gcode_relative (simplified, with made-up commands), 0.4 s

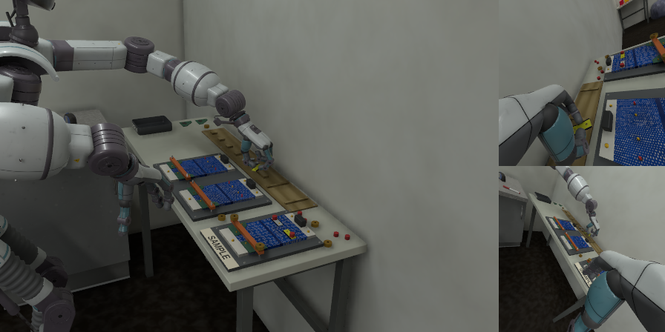R 296 -532 195, 0 0 -100, 83 56 1, 119, tips 21 -14 152, 30 130 154, 6 130 155. L 809 -143 54, 1 -4 -100, -61 79 -4, 1, tips 24 -43 133, 27 -74 135, 8 -55 90. Base. Camera 49 -1585 824, 41 81 -42, 90 -44 2

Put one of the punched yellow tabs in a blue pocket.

T2 G91 G1 X-28.4 Y-20.5 Z-1.0 A-0.5 B0.9 C16.2 S0.5
T2 M100 (middle) 0.0 0.2 1.3
